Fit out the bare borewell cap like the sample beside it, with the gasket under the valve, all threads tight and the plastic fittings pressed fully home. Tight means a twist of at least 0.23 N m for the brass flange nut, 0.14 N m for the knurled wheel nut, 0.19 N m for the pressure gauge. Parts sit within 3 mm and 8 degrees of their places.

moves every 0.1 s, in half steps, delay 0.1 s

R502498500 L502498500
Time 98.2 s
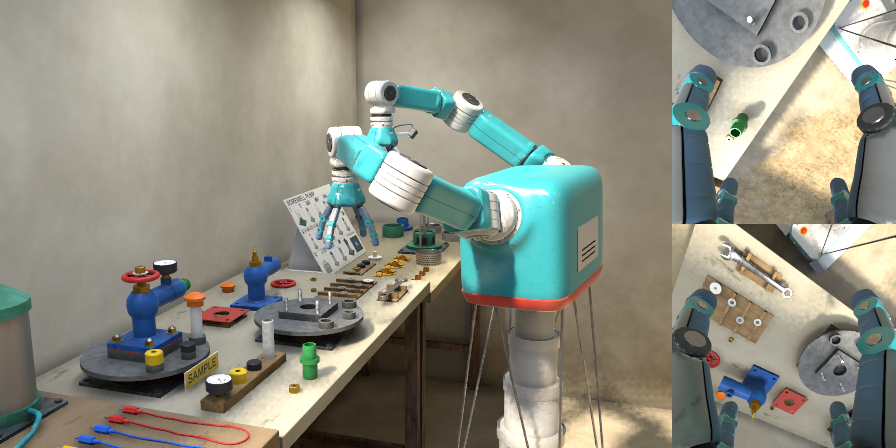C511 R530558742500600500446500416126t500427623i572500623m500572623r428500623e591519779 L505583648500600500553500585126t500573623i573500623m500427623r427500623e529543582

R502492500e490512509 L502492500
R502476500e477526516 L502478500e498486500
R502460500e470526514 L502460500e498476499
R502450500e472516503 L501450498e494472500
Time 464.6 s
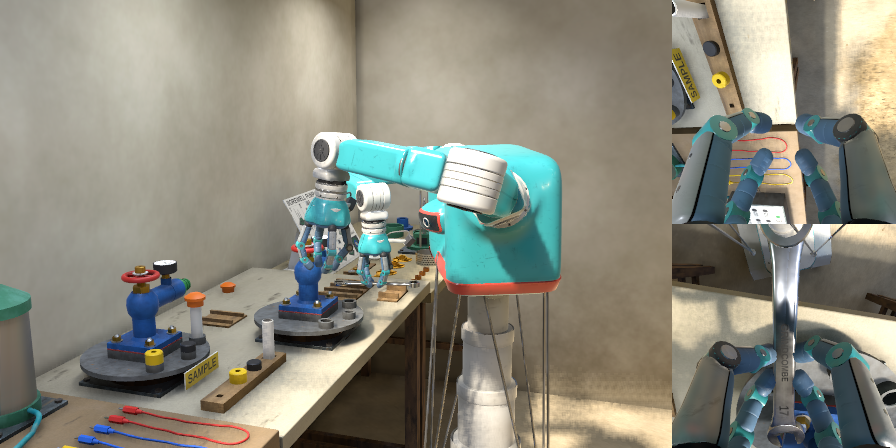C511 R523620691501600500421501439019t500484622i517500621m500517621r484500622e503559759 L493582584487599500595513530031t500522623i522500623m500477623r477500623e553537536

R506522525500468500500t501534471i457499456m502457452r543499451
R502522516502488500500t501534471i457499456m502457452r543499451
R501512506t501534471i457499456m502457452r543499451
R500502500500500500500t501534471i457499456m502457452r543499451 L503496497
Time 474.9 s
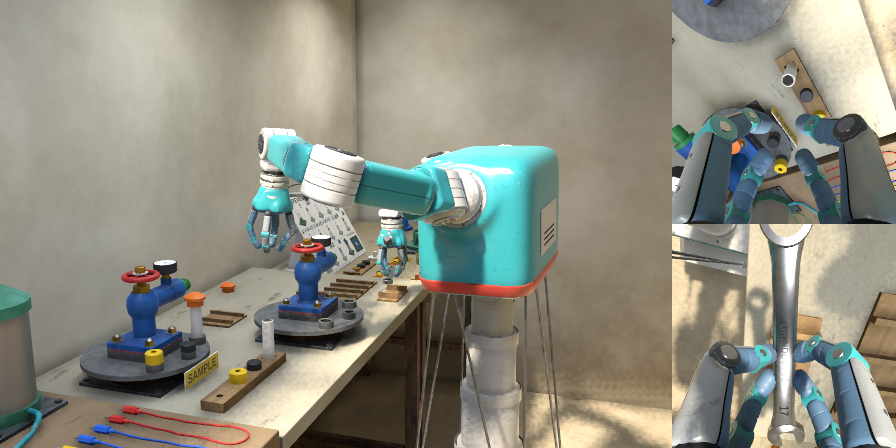C511 R538630754502600498450502587019t500484622i517500621m500517621r484500622e581564811 L464582628488599506598513487031t500522623i522500623m500477623r477500623e499537559

R503520528500508502500t501534471i457499457m502457453r543499452
R500506510500502500500t501534471i457499457m502457453r543499452
Rt501534471i457499457m502457453r543499452
R501496498t501534471i457499457m502457453r543499452
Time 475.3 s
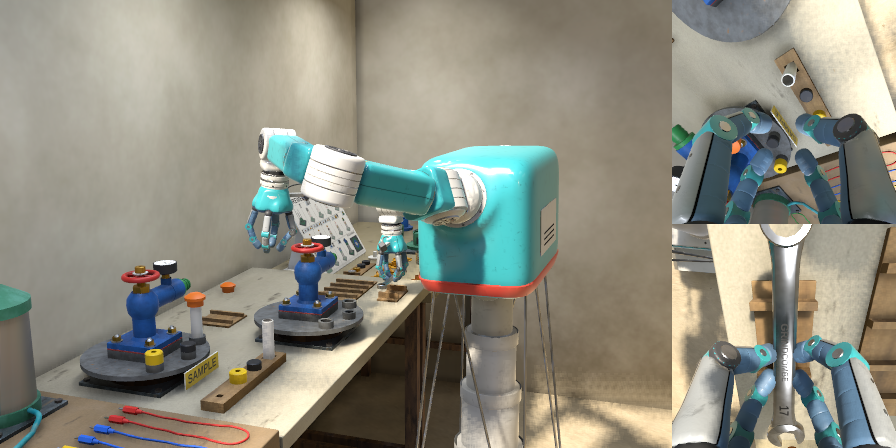C511 R539636761501600499460502591019t500484622i517500621m500517621r484500622e586565813 L464582628488599506598513487031t500522623i522500623m500477623r477500623e499537559

Rt501534471i457499457m502457453r543499452
R502496500t501534471i457499457m502457453r543499452 L502496501
R504502499t501534471i457499457m502457453r543499452
R504514499500502500500t501534471i457499457m502457453r543499452
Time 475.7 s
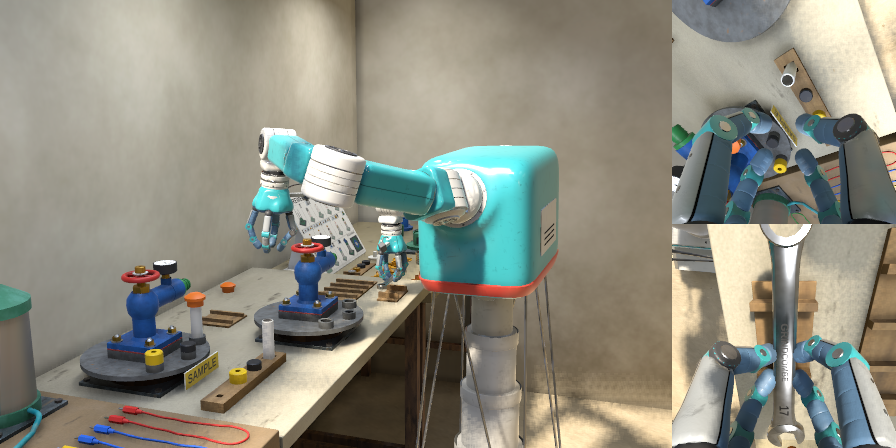C511 R539636761501600499459502591019t500484622i517500621m500517621r484500622e586565813 L464582628488599506598513487031t500522623i522500623m500477623r477500623e499537559

R505524497t501534471i457499457m502457453r543499452
R503522497t501534471i457499457m502457453r543499452
R503518497t501534471i457499457m502457453r543499452 L500498500
R502512500t501534471i457499457m502457453r543499452
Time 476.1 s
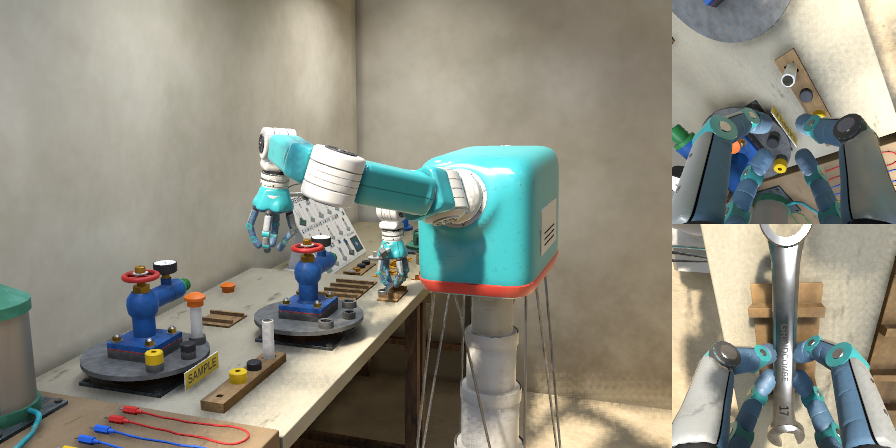C511 R539640761501600499460502592019t500484622i517500621m500517621r484500622e586568812 L464582628488599506598513487031t500522623i522500623m500477623r477500623e499537559

R502508500t501534471i457499457m502457453r543499452
Rt501534471i457499457m502457453r543499452
Rt501534471i457499457m503457453r543499452
Rt501534471i457499457m503457453r543499452
